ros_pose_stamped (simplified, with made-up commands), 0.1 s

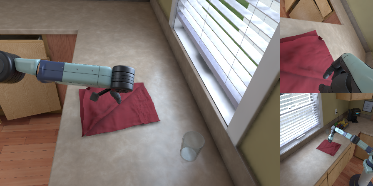R 281 624 992, 3 27 -96, -98 22 4, 5, tips 15 32 125, 16 61 125, 6 43 74, -10 41 66, -22 40 59. Camera 807 187 1614, -51 56 -65, 70 72 7
pose: {position: {x: 0.2808, y: 0.6235, z: 0.9916}, orientation: {x: -0.618, y: 0.774, z: 0.100, w: 0.096}}
gripper: {position: 0.0049}
thumb: {thumb_x: 0.0153, thumb_y: 0.0321, thumb_z: 0.1246}
index: {index_x: 0.0159, index_y: 0.0606, index_z: 0.1250}
middle: {middle_x: 0.0061, middle_y: 0.0434, middle_z: 0.0742}
ring: {ring_x: -0.0100, ring_y: 0.0406, ring_z: 0.0657}
little: {little_x: -0.0218, little_y: 0.0396, little_z: 0.0591}

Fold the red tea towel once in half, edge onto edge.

pose: {position: {x: 0.2747, y: 0.6873, z: 0.9821}, orientation: {x: -0.548, y: 0.815, z: 0.138, w: 0.127}}
gripper: {position: 0.0050}
thumb: {thumb_x: 0.0154, thumb_y: 0.0322, thumb_z: 0.1246}
index: {index_x: 0.0157, index_y: 0.0611, index_z: 0.1250}
middle: {middle_x: 0.0061, middle_y: 0.0433, middle_z: 0.0738}
ring: {ring_x: -0.0101, ring_y: 0.0405, ring_z: 0.0649}
little: {little_x: -0.0213, little_y: 0.0397, little_z: 0.0585}
